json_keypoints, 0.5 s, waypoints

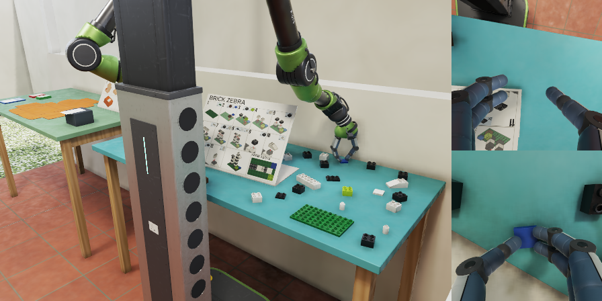R 612 -227 22, 0 0 -100, -68 73 0, 14, tips 0 -15 145, 12 16 147, -12 16 147. L 132 270 137, -1 0 -100, -8 100 0, 50, tips 0 34 145, 12 -33 146, -12 -33 146. Base. Camera -719 -830 581, 68 65 -35, 68 -73 -2
{"right": {"points": [612.4, -227.4, 142.0, 624.2, -239.9, 22.0, 600.7, -214.6, 22.1], "thumb": [0.0, -15.4, 145.2], "index": [11.5, 16.2, 147.1], "middle": [-11.5, 16.2, 147.1]}, "left": {"points": [132.7, 270.0, 257.0, 129.2, 304.8, 137.1, 134.6, 235.5, 137.0], "thumb": [0.0, 33.9, 145.3], "index": [11.5, -32.7, 146.4], "middle": [-11.5, -32.7, 146.4]}, "base": [0.0, 0.0, 0.000]}

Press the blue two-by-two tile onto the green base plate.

{"right": {"points": [582.9, -238.0, 172.5, 589.3, -245.8, 52.5, 576.9, -230.2, 52.5], "thumb": [0.0, 16.4, 126.8], "index": [11.5, -10.1, 134.2], "middle": [-11.5, -10.1, 134.2]}, "left": {"points": [132.9, 269.8, 257.1, 129.4, 304.8, 137.2, 134.7, 235.3, 137.0], "thumb": [0.0, 34.2, 145.4], "index": [11.5, -32.6, 146.5], "middle": [-11.5, -32.6, 146.5]}, "base": [-0.2, 0.0, 0.000]}
